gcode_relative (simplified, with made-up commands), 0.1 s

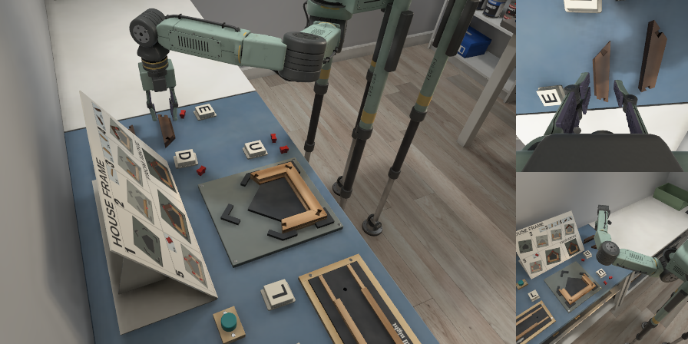R 740 20 72, 0 0 -100, 99 -12 0, 40. Base. Camera 895 918 755, -32 -62 -72, -91 42 4

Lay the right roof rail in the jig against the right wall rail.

G91 G1 X-0.5 Y-0.4 Z-5.2
